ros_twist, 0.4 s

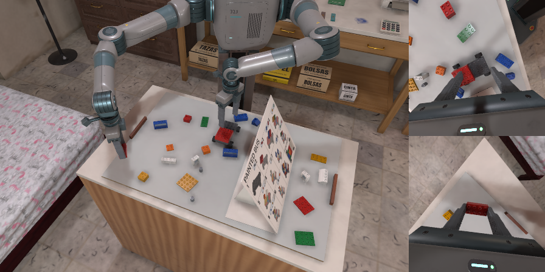R 684 -538 949, 0 0 -100, -98 -21 0, 62. L 522 -92 961, 1 0 -100, -75 66 -1, 86. Base. Camera 1431 -173 1876, -66 -2 -75, -1 100 -2

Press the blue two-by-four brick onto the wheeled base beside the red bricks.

right_twist: {linear: {x: 0.000, y: 0.000, z: 0.000}, angular: {x: 0.00, y: 0.00, z: 0.00}}
right_gripper: {position: 0.052}
left_twist: {linear: {x: -0.144, y: 0.112, z: -0.040}, angular: {x: 0.00, y: -0.01, z: -1.05}}
left_gripper: {position: 0.086}
cmd_vel: {linear: {x: 0.000, y: 0.000}, angular: {z: 0.000}}
